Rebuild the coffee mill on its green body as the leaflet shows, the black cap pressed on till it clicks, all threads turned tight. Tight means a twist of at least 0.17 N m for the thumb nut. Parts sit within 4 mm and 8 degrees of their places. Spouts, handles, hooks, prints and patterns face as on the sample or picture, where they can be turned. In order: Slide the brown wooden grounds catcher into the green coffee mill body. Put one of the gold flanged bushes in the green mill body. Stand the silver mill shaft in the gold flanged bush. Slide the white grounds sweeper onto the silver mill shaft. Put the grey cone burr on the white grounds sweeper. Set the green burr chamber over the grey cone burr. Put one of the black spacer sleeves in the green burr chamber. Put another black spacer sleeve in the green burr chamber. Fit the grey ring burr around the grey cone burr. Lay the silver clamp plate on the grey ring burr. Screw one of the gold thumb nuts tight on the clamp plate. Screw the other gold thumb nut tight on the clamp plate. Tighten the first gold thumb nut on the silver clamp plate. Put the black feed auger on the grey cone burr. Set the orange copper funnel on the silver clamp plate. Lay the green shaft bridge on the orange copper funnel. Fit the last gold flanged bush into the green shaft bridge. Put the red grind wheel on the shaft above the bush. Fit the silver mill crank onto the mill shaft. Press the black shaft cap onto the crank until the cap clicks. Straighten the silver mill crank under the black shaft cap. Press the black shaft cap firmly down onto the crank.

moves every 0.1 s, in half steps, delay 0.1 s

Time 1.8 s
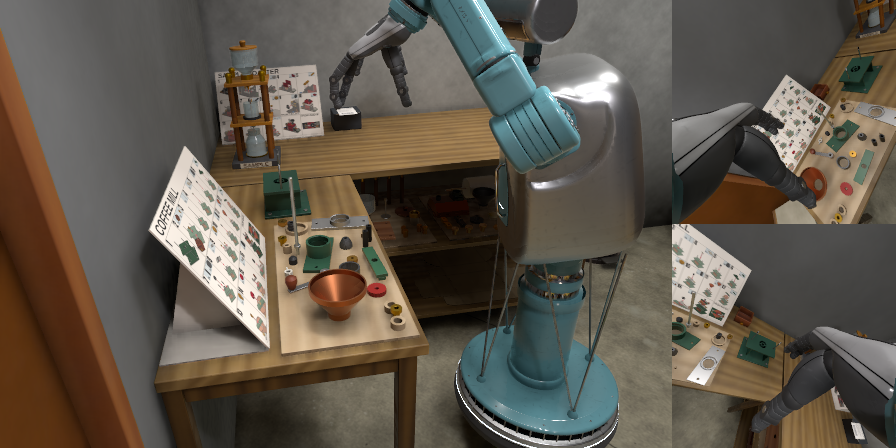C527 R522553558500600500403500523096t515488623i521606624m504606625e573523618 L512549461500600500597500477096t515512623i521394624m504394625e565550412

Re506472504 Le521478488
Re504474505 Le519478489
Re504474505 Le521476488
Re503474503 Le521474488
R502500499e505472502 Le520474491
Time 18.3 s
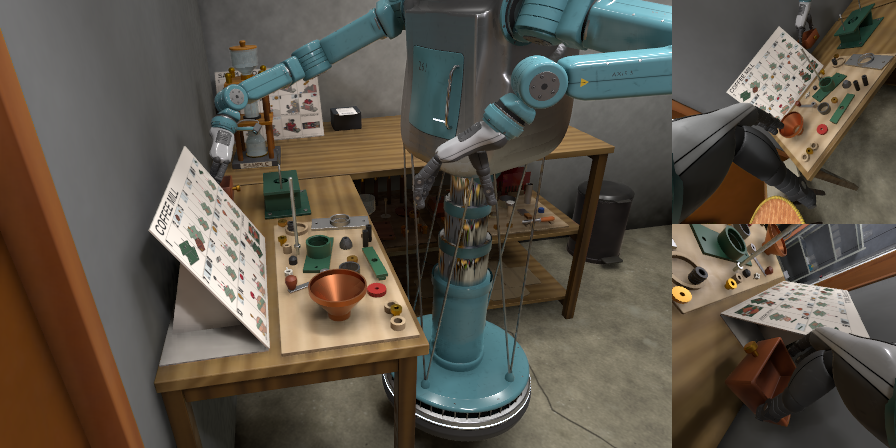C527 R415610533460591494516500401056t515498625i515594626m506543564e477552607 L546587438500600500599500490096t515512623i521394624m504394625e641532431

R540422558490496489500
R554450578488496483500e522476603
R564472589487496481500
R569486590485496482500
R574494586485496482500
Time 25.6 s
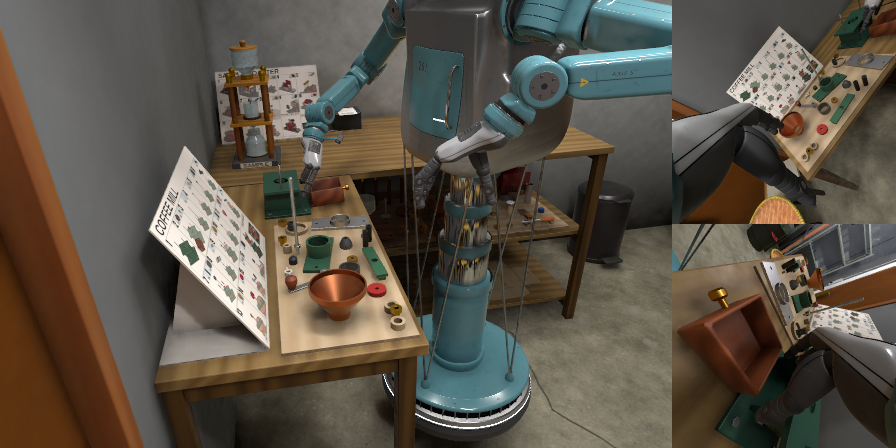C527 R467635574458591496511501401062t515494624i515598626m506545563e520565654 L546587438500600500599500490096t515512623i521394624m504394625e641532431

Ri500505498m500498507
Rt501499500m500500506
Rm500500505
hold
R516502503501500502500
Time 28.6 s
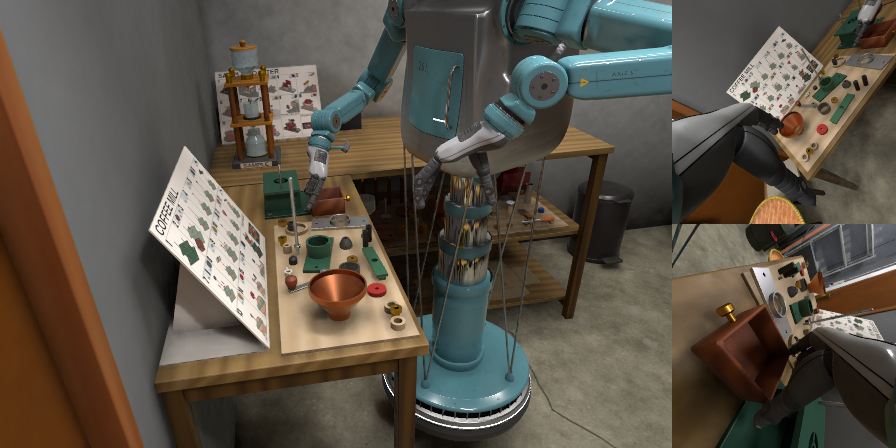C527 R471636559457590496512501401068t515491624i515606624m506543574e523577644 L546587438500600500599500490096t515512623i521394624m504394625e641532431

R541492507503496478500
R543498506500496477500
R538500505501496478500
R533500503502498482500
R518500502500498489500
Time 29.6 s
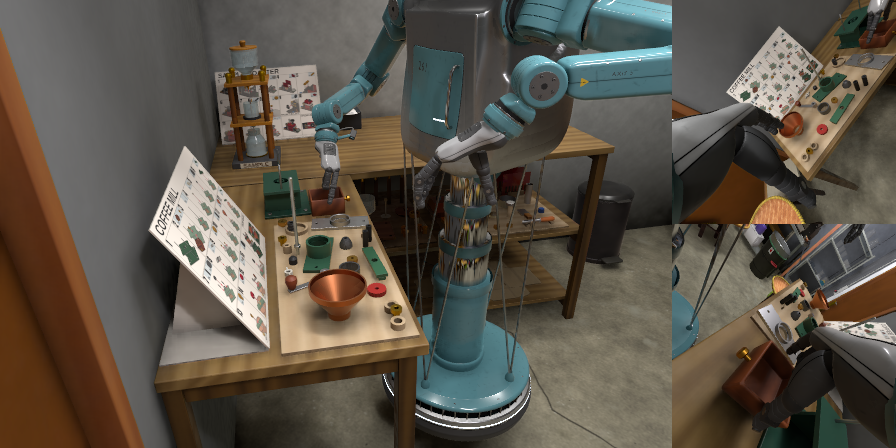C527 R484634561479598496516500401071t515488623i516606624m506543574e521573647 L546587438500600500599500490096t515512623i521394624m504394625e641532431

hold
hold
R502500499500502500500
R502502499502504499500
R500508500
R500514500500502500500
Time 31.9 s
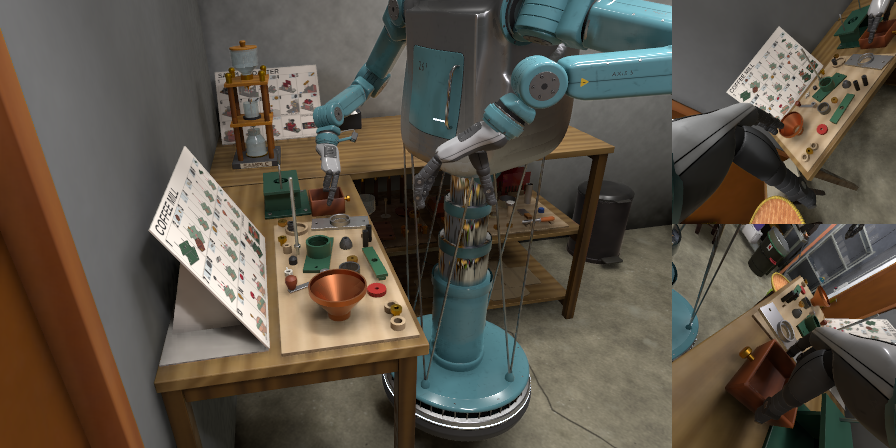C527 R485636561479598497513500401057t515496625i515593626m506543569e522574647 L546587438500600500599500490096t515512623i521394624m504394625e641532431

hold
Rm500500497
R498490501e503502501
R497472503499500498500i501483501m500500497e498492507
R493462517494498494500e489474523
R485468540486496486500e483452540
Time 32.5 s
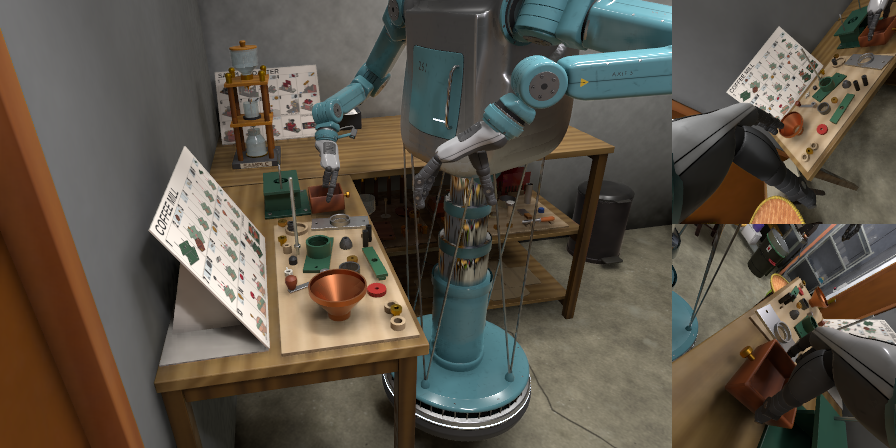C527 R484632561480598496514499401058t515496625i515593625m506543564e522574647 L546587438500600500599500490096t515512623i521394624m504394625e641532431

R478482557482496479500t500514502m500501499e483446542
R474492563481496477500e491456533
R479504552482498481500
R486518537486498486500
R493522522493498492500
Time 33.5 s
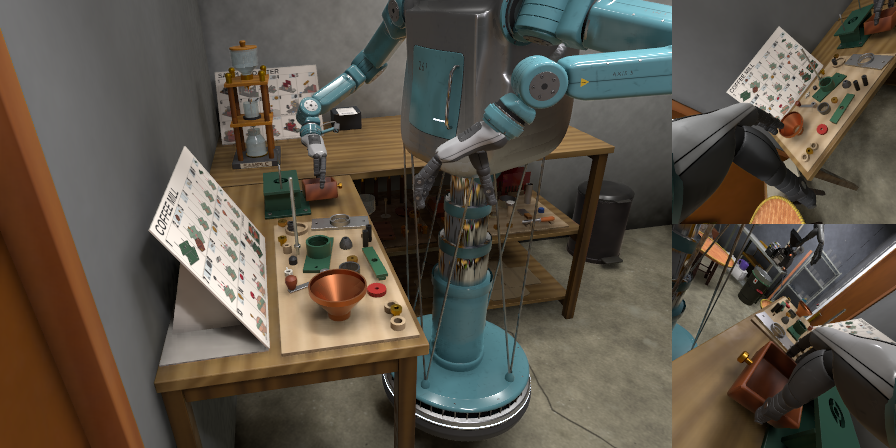C527 R479632576499598479515479403058t515496625i515593626m506544563e520565655 L546587438500600500599500490096t515512623i521394624m504394625e641532431

R498502494510502498500
R494502489519504499500
R489502487524504502500
R484502486522504503500
R481500490513502502500
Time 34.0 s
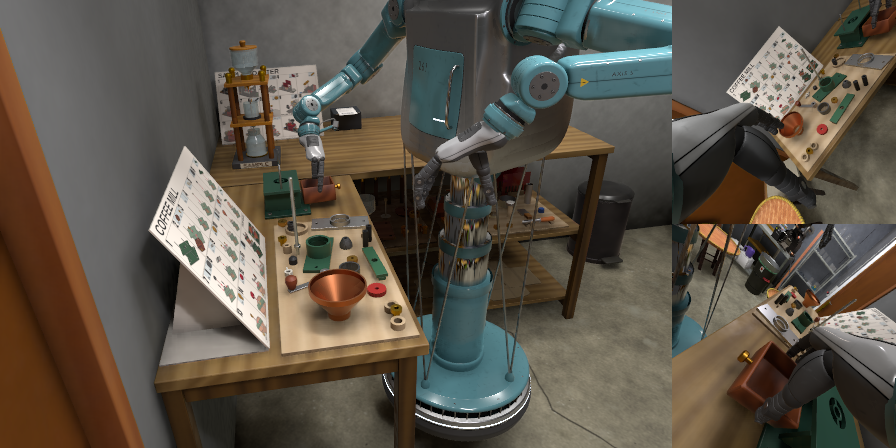C527 R477632575499600493513493401058t515496625i515593626m506544563e516564653 L546587438500600500599500490096t515512623i521394624m504394625e641532431

R476500494
R484500497
R493500498
hold
hold
R489500498
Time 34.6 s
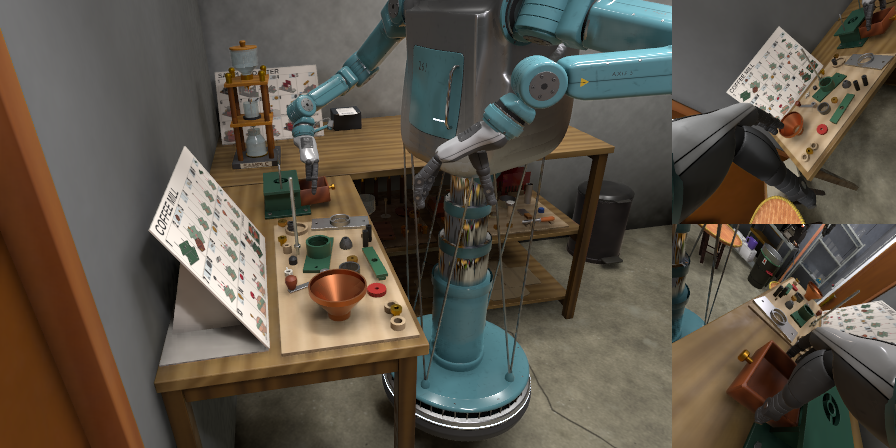C527 R474633574498600497513497401058t515496625i515593626m506544563e513566650 L546587438500600500599500490096t515512623i521394624m504394625e641532431

R480500497
R480504497
R484510497
hold
hold
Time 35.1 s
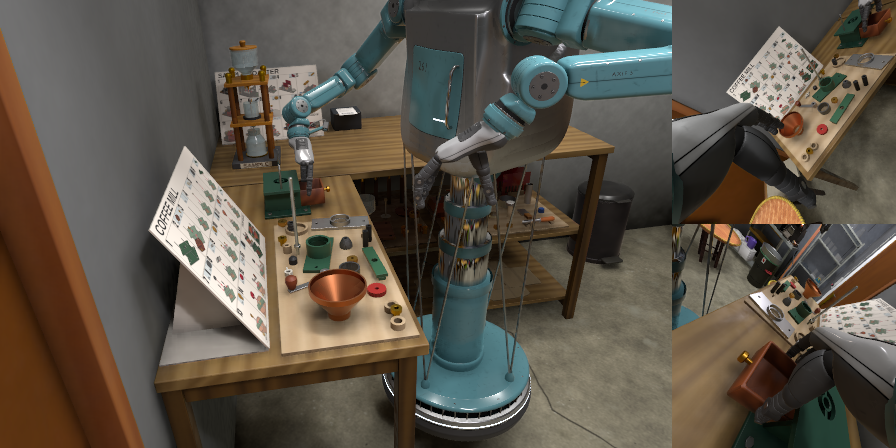C527 R470634573498600497513497401058t515496625i515593626m506544563e512568648 L546587438500600500599500490096t515512623i521394624m504394625e641532431

R500502500
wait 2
Rt500507501i500491500
Rt501500500i500500501
Rt500499500i500501500
Rt500499500i500502500
Rt500498500i500501500
Rt500498499i500502500
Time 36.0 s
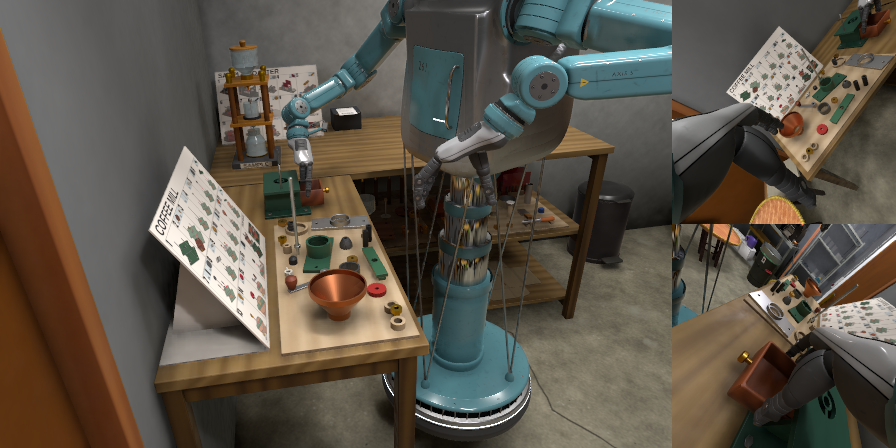C527 R470634573498600497513497401062t515493625i515595626m506544563e511568647 L546587438500600500599500490096t515512623i521394624m504394625e641532431

Rt500496499i500510498m500499504
Rt500496499m500500506
Rm500500506
Rm500500506
Rt500499500m500500505
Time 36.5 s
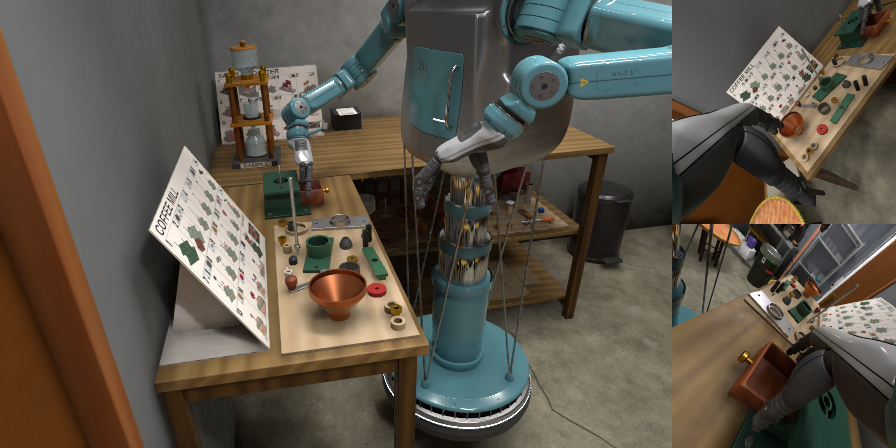C527 R470634573498600497513497401071t515489623i515605624m506544569e511568647 L546587438500600500599500490096t515512623i521394624m504394625e641532431

Rm500500504
hold
hold
Rm500500501
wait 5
R513500502
R536500506
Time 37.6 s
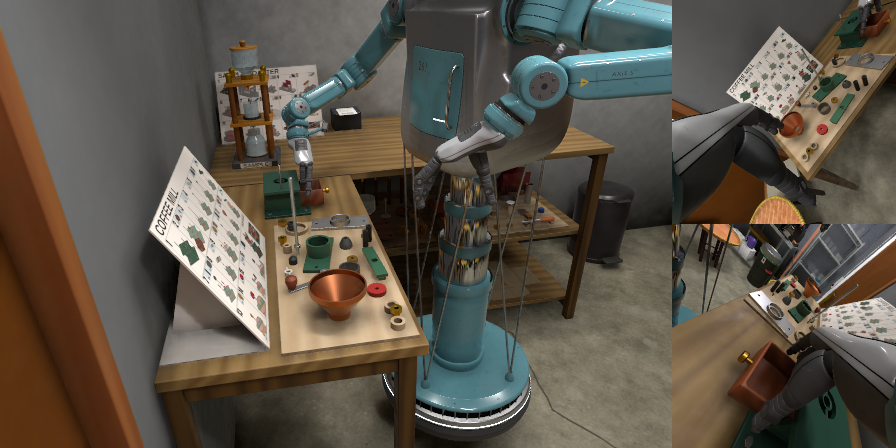C527 R470634573498600497513497401072t515488623i515605624m506544574e511568647 L546587438500600500599500490096t515512623i521394624m504394625e641532431

R564500513
R585500518
R581506535
R554516561
R525522574502500499500
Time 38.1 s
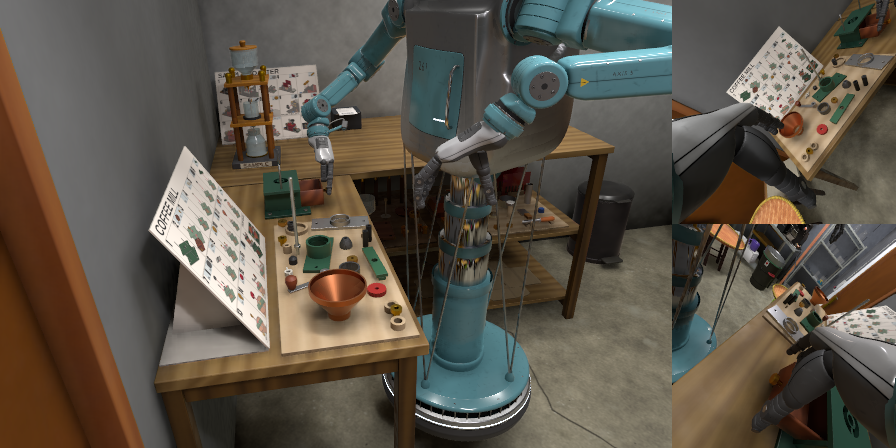C527 R486634577498600497513497401072t515488623i515605624m506544574e519562657 L546587438500600500599500490096t515512623i521394624m504394625e641532431

R505520566
R492514543
R483506517
R472502499
R461500493
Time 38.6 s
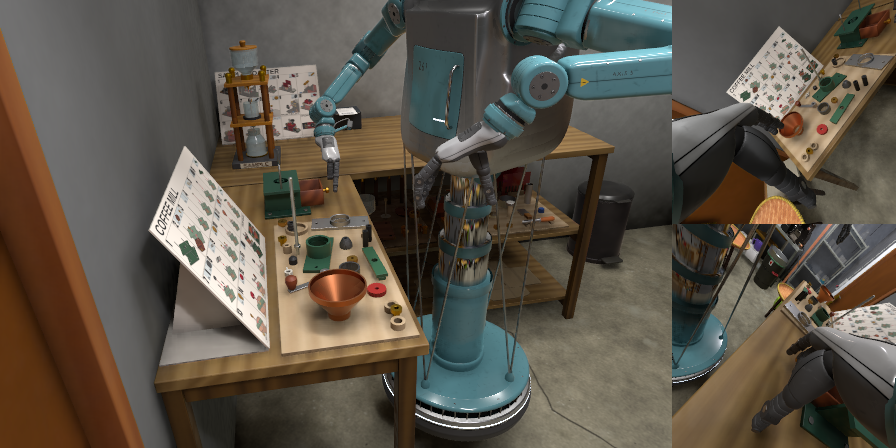C527 R487638591498600497513498401072t515488623i515605624m506544574e521555662 L546587438500600500599500490096t515512623i521394624m504394625e641532431

R455500493
R450500492
R450502492
R450500492
R457500492
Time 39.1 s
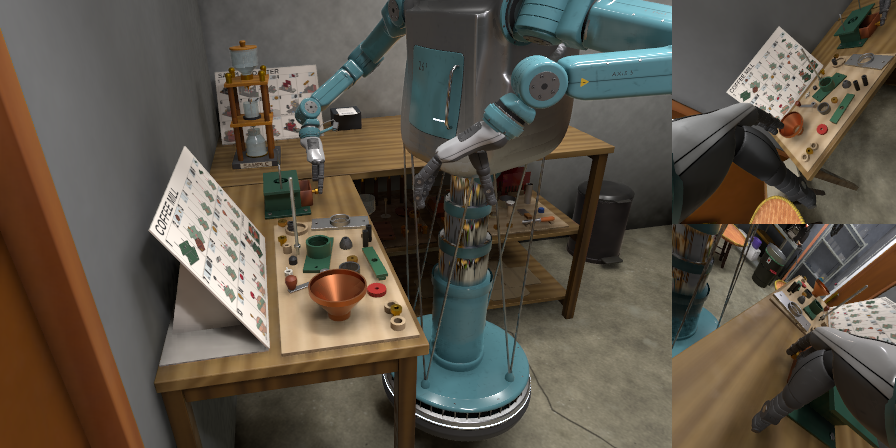C527 R476639589498600497513498401072t515488623i515605624m506544574e517561657 L546587438500600500599500490096t515512623i521394624m504394625e641532431

R466500493
R480500497
R491500499
hold
hold
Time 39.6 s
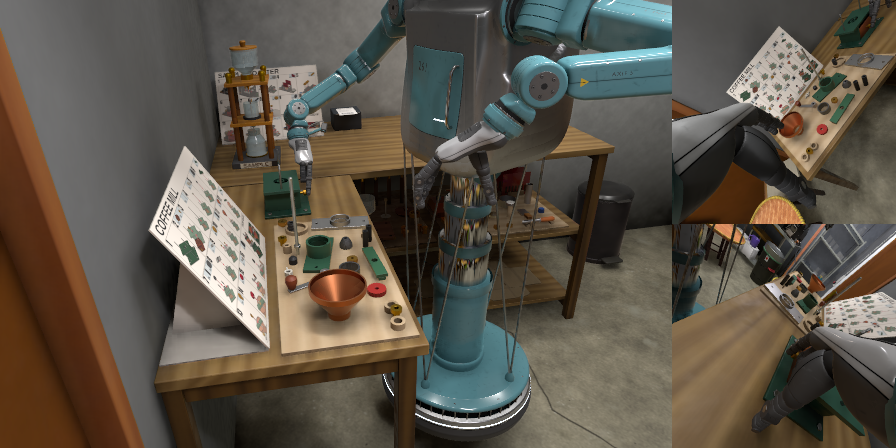C527 R468639588498600497513498401072t515488623i515605624m506544574e514564653 L546587438500600500599500490096t515512623i521394624m504394625e641532431

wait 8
Ri500500499
hold
hold
Ri500499500
Ri500497501
Ri500495502
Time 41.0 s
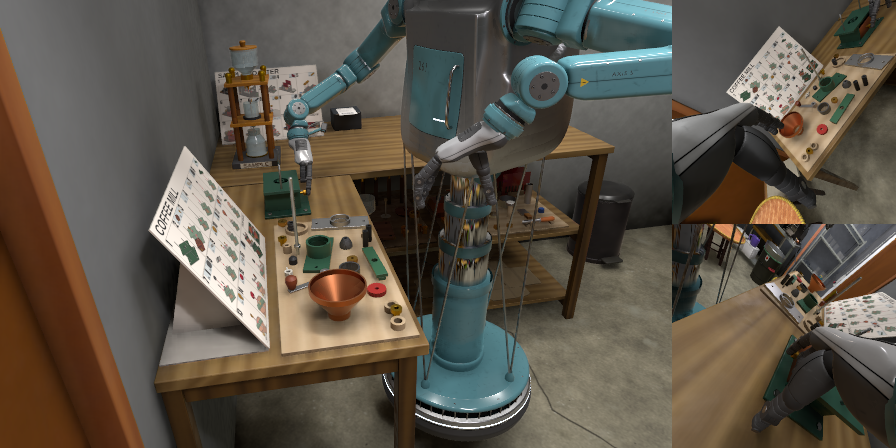C527 R468639588498600498513498401071t515488623i516605623m506544574e514564653 L546587438500600500599500490096t515512623i521394624m504394625e641532431

Ri499493502
Ri499493502
Ri499493502
Ri500495502
Ri500496501
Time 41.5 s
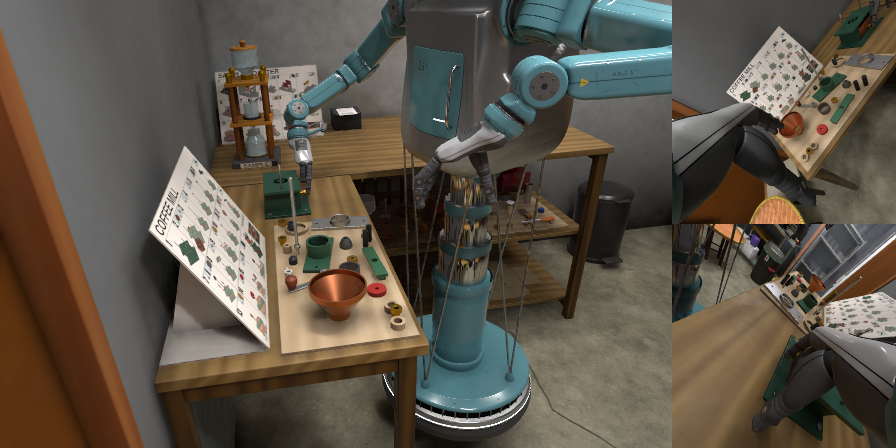C527 R468639588498600498513498401067t515488623i515596626m506544574e514564653 L546587438500600500599500490096t515512623i521394624m504394625e641532431

Ri500505499
Ri500510498
Ri500511497
Ri500508498
Ri500505498
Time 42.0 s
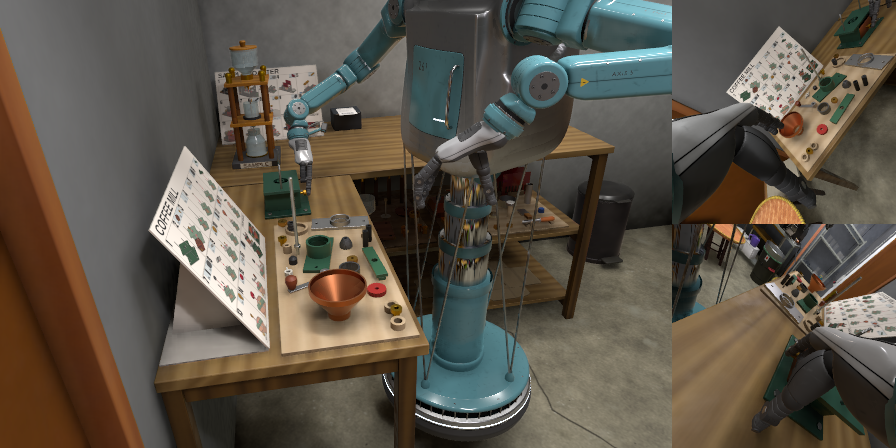C527 R468639588498600498513498401070t515488623i516602625m506544574e514564653 L546587438500600500599500490096t515512623i521394624m504394625e641532431

Ri499506498
hold
hold
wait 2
R513496502t500509501i499494502
R525488504t500515501i500488502
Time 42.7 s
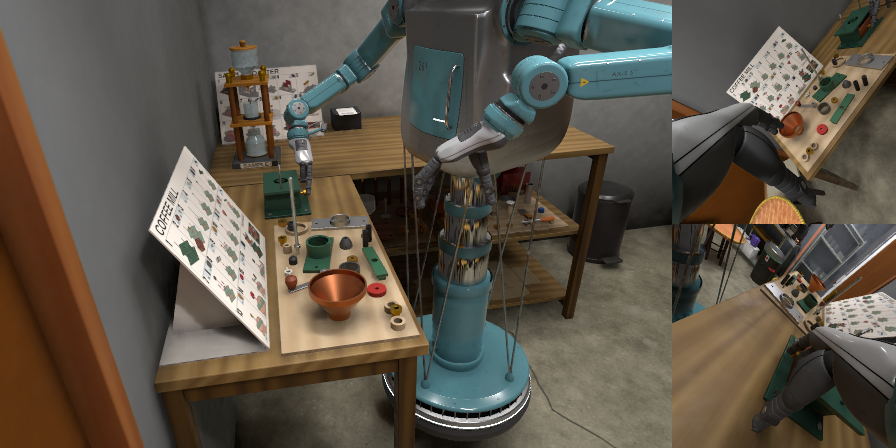C527 R468639588498600498513498401073t515488623i516608623m506544574e514564653 L546587438500600500599500490096t515512623i521394624m504394625e641532431

R514470503t500515501i500487502
R491450499t500512500i500488501
R473426495t500512500i500488500
R464410496t500513500i500488500
R463402497t500507500i500489500
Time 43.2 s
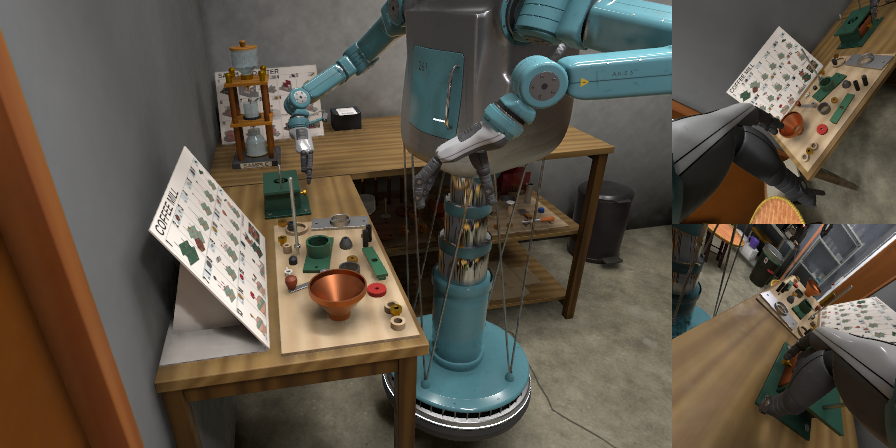C527 R468628588498600498512498401045t515507624i515590626m506544574e513557657 L546587438500600500599500490096t515512623i521394624m504394625e641532431

R464402494t500504500i500495500
R460408483499504498500t500502500i500495500
R454420468499510498500t500501500i500498500
R452454443499516498500t500506499i500493499m500500498
R452490422502522499500t500499500i500499500m500499500
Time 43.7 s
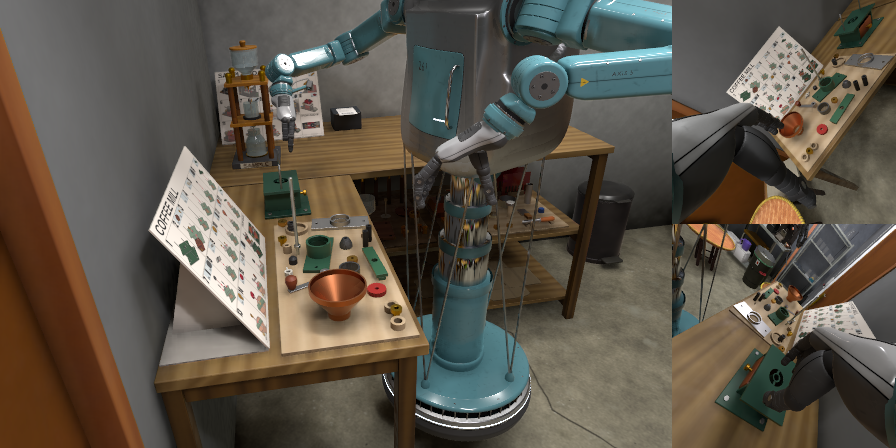C527 R458603584498600497509498400031t515515624i515579625m506544574e506551656 L546587438500600500599500490096t515512623i521394624m504394625e641532431

R456516409502528499500t500505499i500494499m500500499
R460528406502530499500t500499500i500501500m500500501
R461534405502528499500
R463534409502528499500
R468532424500524500500
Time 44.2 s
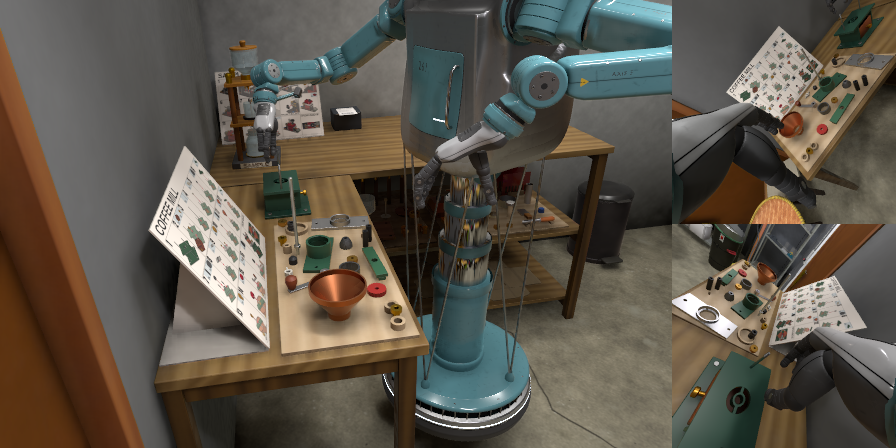C527 R446606561500600500486500401026t515518624i515576625m506544574e496563637 L546587438500600500599500490096t515512623i521394624m504394625e641532431

R475526443500518500500
R487516469
hold
R500502500
hold
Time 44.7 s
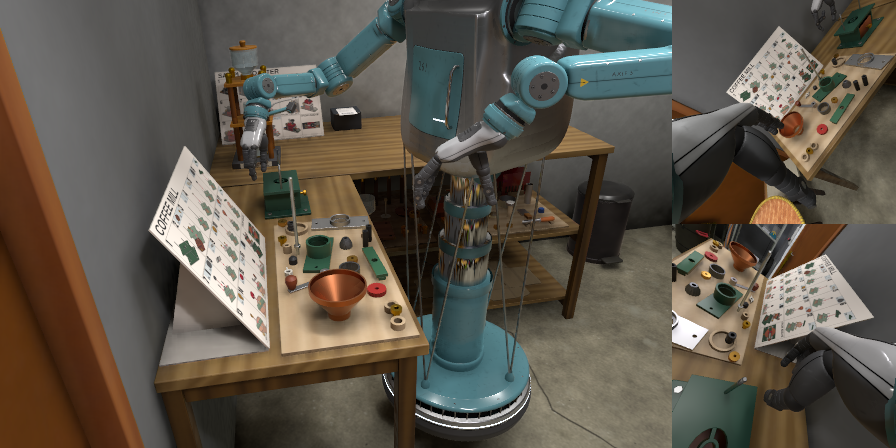C527 R441612548501600500473501404028t515517624i515576625m506544574e492567625 L546587438500600500599500490096t515512623i521394624m504394625e641532431

hold
B501503499
B502511495
B503522490
B505533484
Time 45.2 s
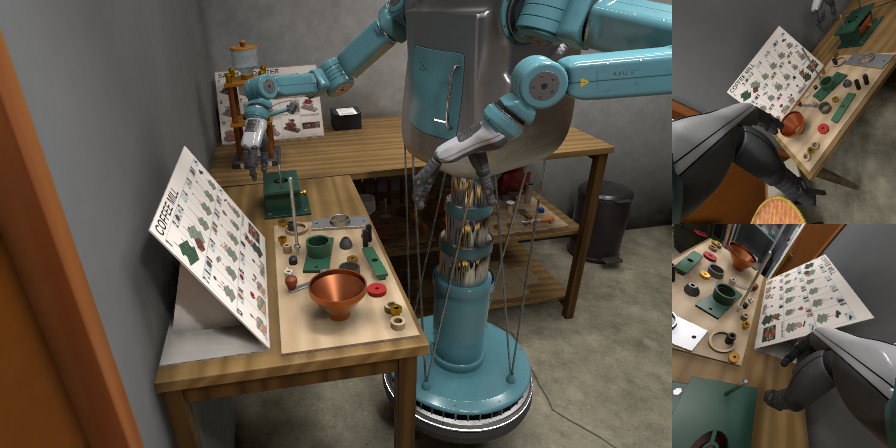C527 R442612547501600500472500404028t515517624i515576625m506544574e493567624 L545586436500600499599500489096t515512623i521394624m504394625e641532429

B507543479
B509551476
B510557474
B511561471
B512563470
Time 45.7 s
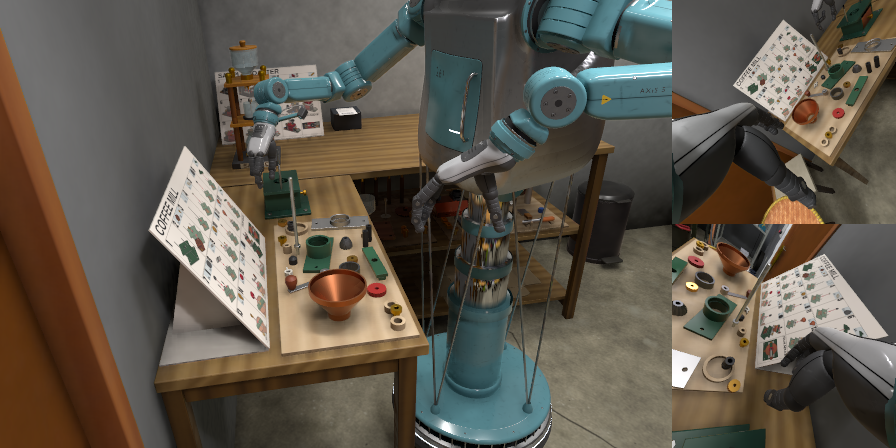C527 R449612533501600500464500407028t515517624i515576625m506544574e506567606 L542587412500600500598500480096t515512623i521394624m504394625e637532400

B512562470
B511559472
B509554474
B508548477
B507540481
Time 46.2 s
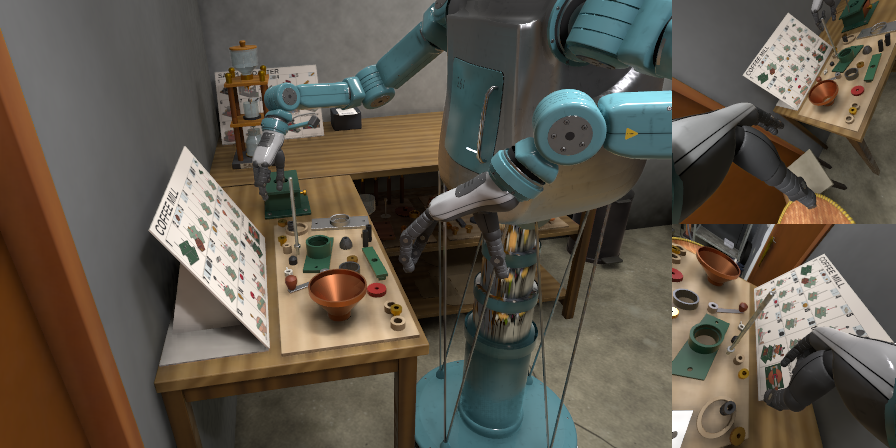C527 R455612514501600500454500411028t515517624i515576625m506544574e520567581 L534587384500600500595500469096t515512623i521394624m504394625e627532361

B505530486
B503519491
B501508496
hold
hold
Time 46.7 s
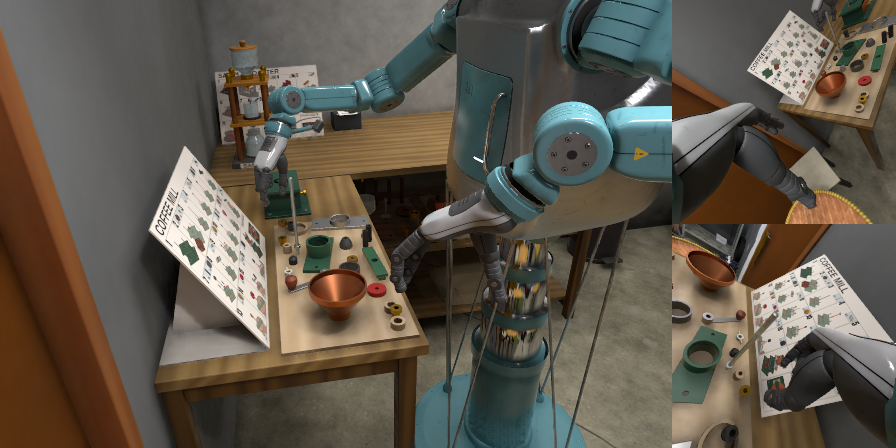C527 R456612507501600500450500413028t515517624i515576625m506544574e525567569 L531587374500600500594500466096t515512623i521394624m504394625e622532345

hold
hold
hold
hold
R500516500
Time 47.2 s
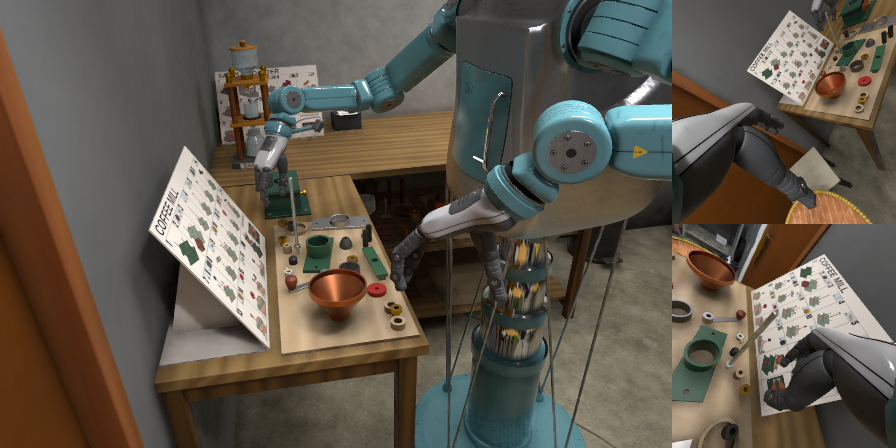C527 R456612508501600500450500413028t515517624i515576625m506544574e525567570 L531587375500600500594500466096t515512623i521394624m504394625e622532345

R500538500
R501568497
R501590497
R502588499501500502500
R502570499
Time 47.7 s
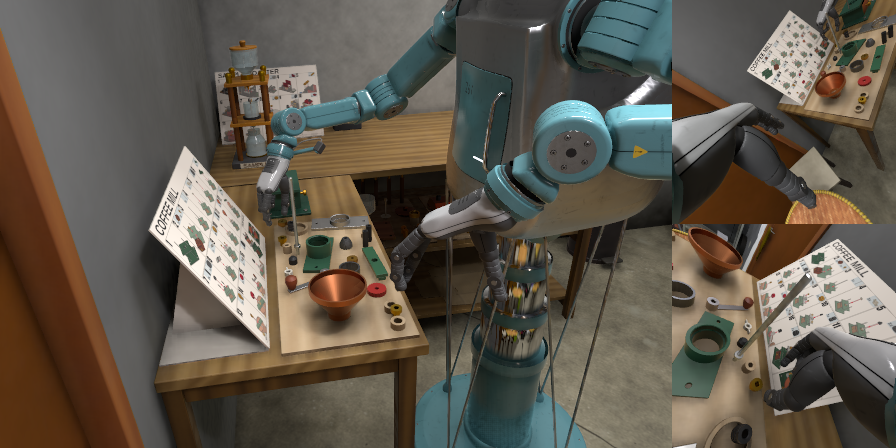C527 R457627507501600500450500413028t515517624i515576625m506544574e527571566 L531587375500600500594500466096t515512623i521394624m504394625e622532345

R500538500
R500514500
hold
R500500500
hold
R502504499t500505500i500496500
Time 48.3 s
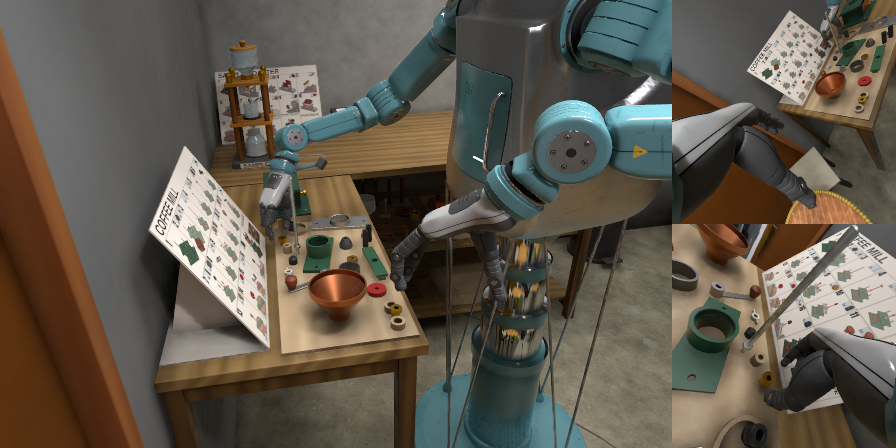C527 R457634507500600500450500413028t515517624i515576625m506544574e528574563 L531587375500600500594500466096t515512623i521394624m504394625e622532345

R507514495
R509520495
R507522495t500503500i500496500
R502516499t500503500
Ri500497500
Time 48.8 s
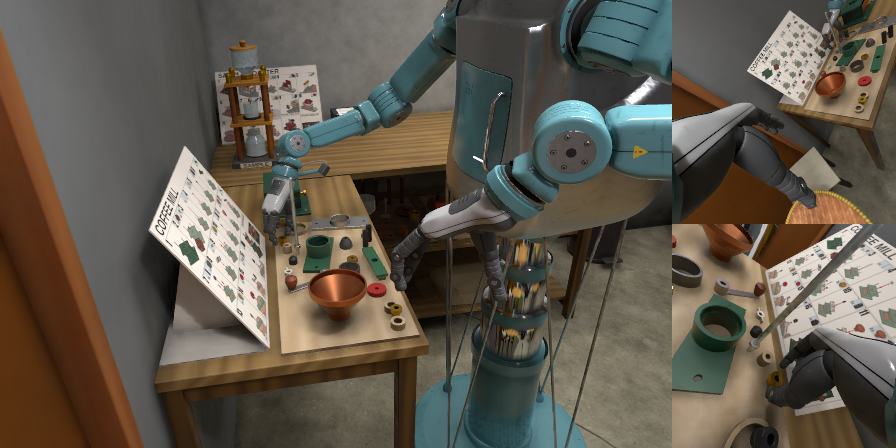C527 R458638506500600500450500413020t515522624i515572625m506544574e529575562 L531587375500600500594500466096t515512623i521394624m504394625e622532345

R500502500t500503500i500496500
Rt500503500
Rt500503500i500497500
Rt500503500i500496500
Rt500503500
Rt500503500i500496500
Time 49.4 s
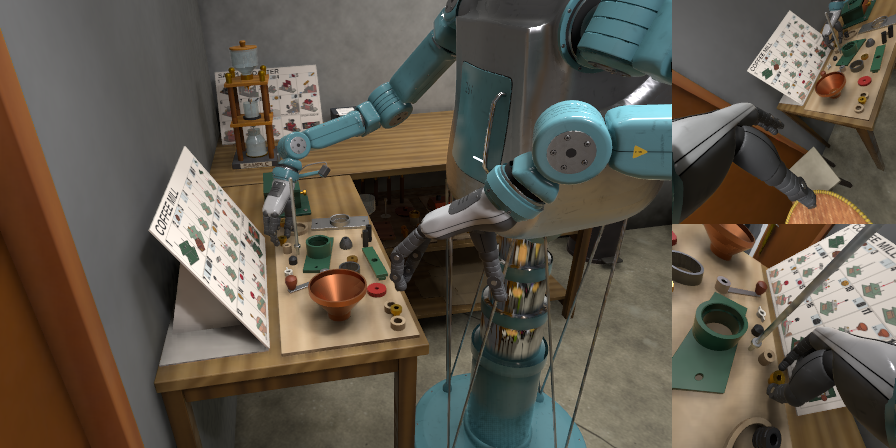C527 R458639506500600500450500413014t516527624i516567625m506544574e529576562 L531587375500600500594500466096t515512623i521394624m504394625e622532345

Rt500504500i500496500
Ri500496500
Rt500499500i499500500
Rt500503499i500497499m500500499
Rt500507498i501493498m500500497
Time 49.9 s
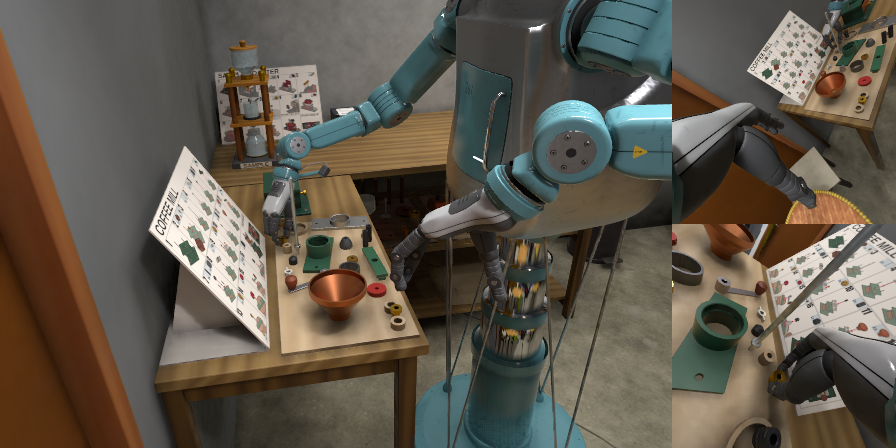C527 R458639506500600500450500413009t516529624i515563626m506544574e529576562 L531587375500600500594500466096t515512623i521394624m504394625e622532345

Rt500509498i501492498
Ri501492498m500500497
Rt501509498m500500497
Rm500500497
Rm500500497
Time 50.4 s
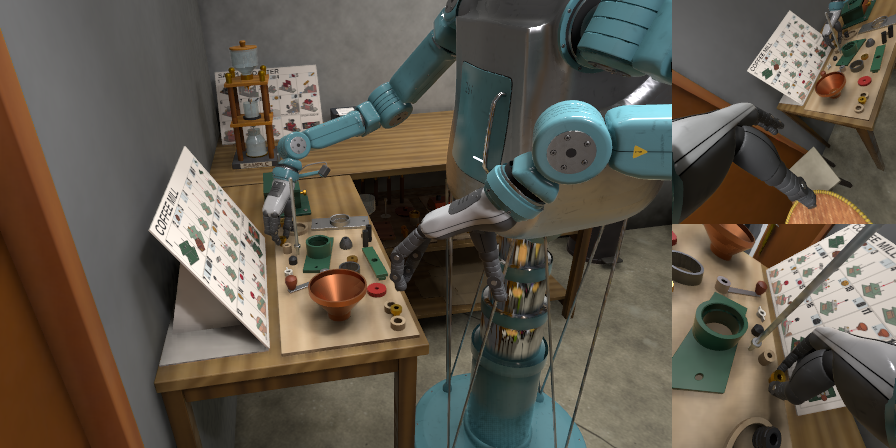C527 R458639506500600500450500413007t515530624i515562625m506544570e529576562 L531587375500600500594500466096t515512623i521394624m504394625e622532345

Ri501492498m500500497
hold
Rm500500497
R499486503
R496464506m500500497
R481444518500506500500
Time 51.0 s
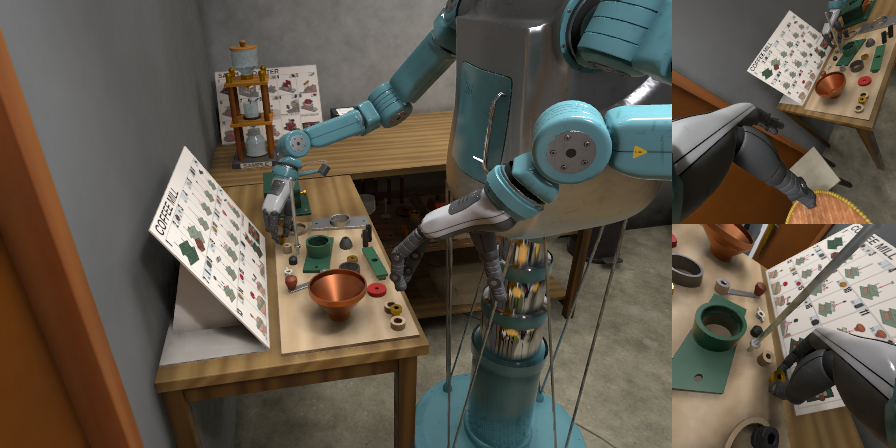C527 R458637507500600500450500413007t515531624i515562625m506544565e529575562 L531587375500600500594500466096t515512623i521394624m504394625e622532345

R463434533498512501500
R446438550499518498500m500501499
R435454562499520498500
R430468570500524500500
R431476574500526500500
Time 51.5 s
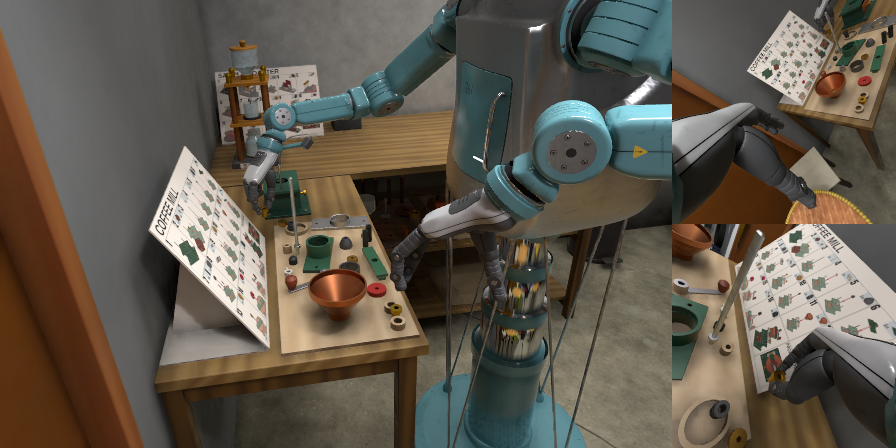C527 R445623518500600499439500421008t515531624i515562625m506545563e524569566 L531587375500600500594500466096t515512623i521394624m504394625e622532345

R442478581500528500500
R460478589501528502500
R482478596501530502500
R508478597500530500500
R530480595500528500500
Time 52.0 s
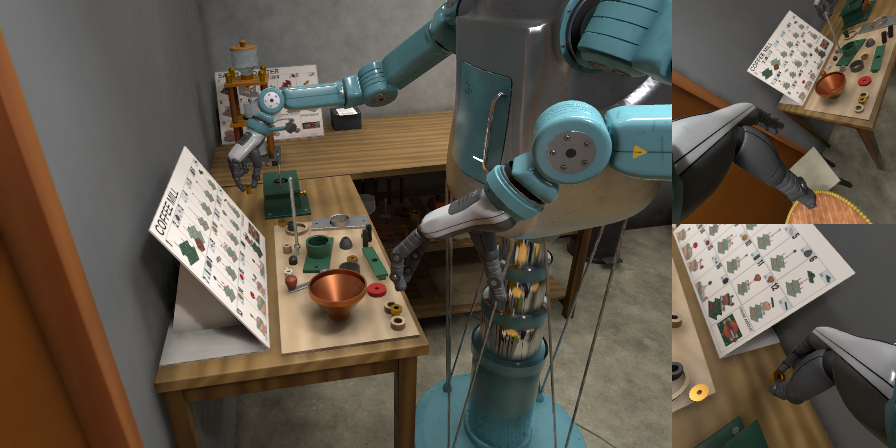C527 R435617542500600499420500440008t515531624i515562625m506545563e522564570 L531587375500600500594500466096t515512623i521394624m504394625e622532345

R545482590500526500500
R555488586500526500500
R557496586500526500500
R549510571500520500500
R535526549500514500500
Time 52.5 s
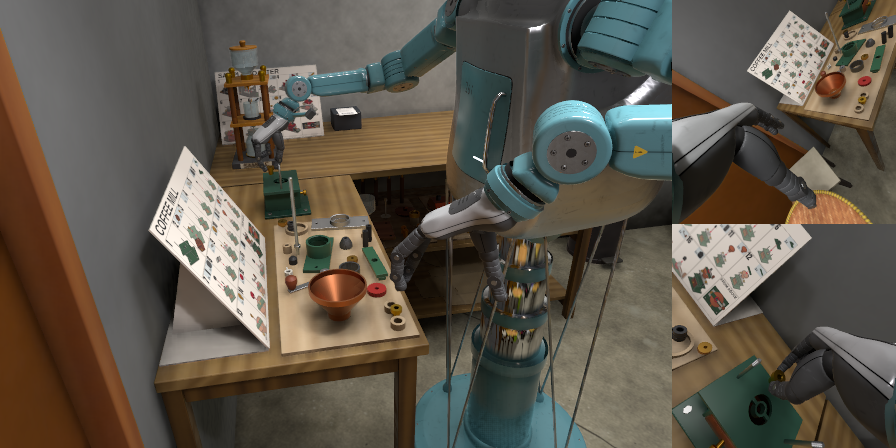C527 R448614565499600499408499461008t515531624i515562625m506545563e538559587 L531587375500600500594500466096t515512623i521394624m504394625e622532345

R518528527502508499500
R507516512
hold
Rt502508498
hold
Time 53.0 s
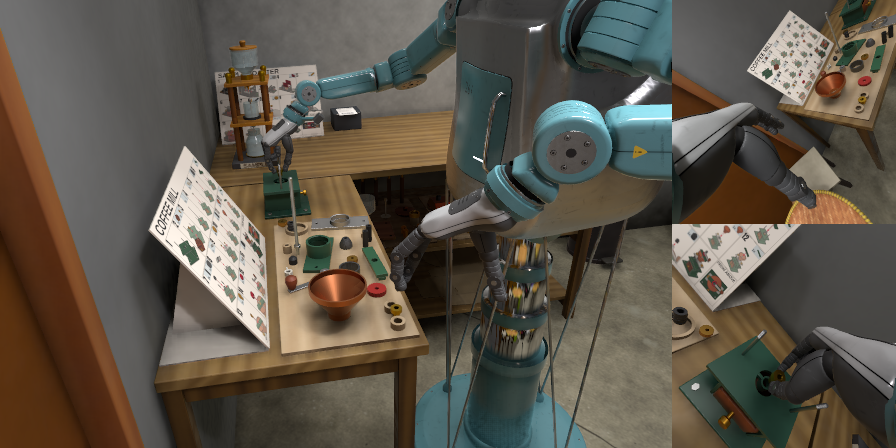C527 R451618570500600500406500465008t515531624i515562625m506545563e543558591 L531587375500600500594500466096t515512623i521394624m504394625e622532345

R500504500
R501518497497500499500
R501530497
R499524498
hold
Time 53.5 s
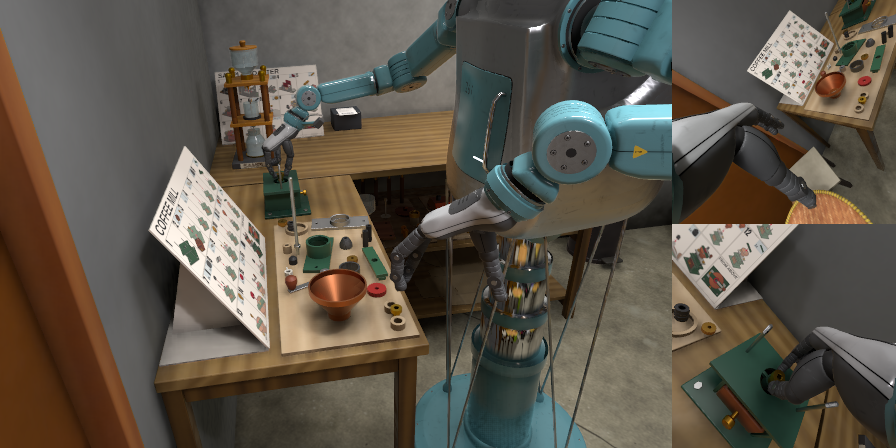C527 R451622570500600499406500465008t516531624i515562625m506545563e543560590 L531587375500600500594500466096t515512623i521394624m504394625e622532345

hold
hold
Rt501504499i501496499
R500500500t500499500i500499500
Ri500501500
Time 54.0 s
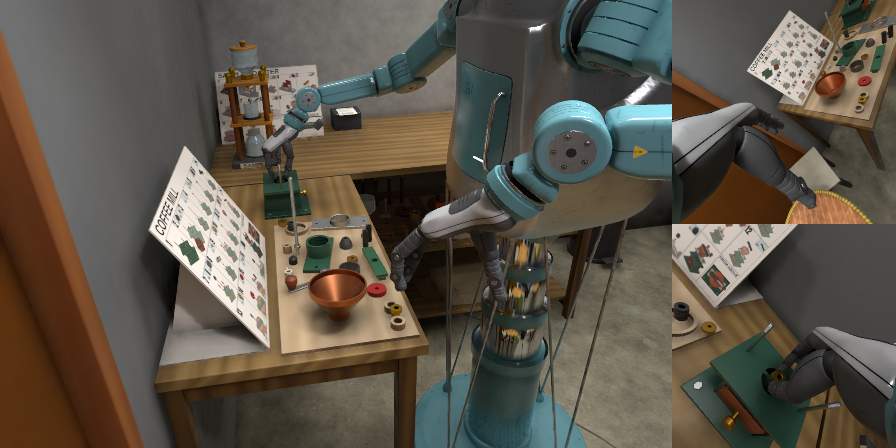C527 R451622570500600499406500465008t516530624i516562625m506545563e543561589 L531587375500600500594500466096t515512623i521394624m504394625e622532345

Rt500498500i500502500
Rt500498500i500502500
Rt500497500i500503500
Ri500504500m500500501
R500498500m500498504
